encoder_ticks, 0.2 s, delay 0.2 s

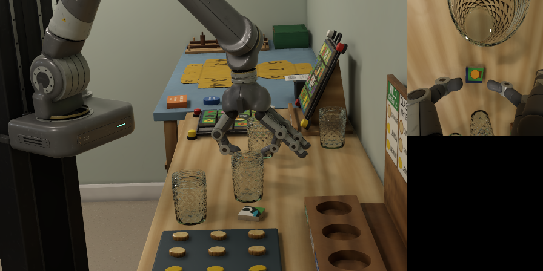R joints -6 22 10 113 -18 49 -14, 542 132 42, 5 2 -100, 93 36 5, 48, tips 0 -37 158, 30 125 157, 0 34 160, -30 125 157. Torso joints 686. Base. Camera 1367 -1140 563, -58 76 -30, 81 59 -6
1977,2297,2166,3337,1841,2609,1886,48,0,-37,158,30,125,157,0,34,160,-30,125,157,686,0,0,2048

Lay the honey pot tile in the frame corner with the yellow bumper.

1974,2313,2163,3345,1844,2581,1898,49,0,-37,158,30,125,157,0,35,160,-30,125,156,686,0,0,2048
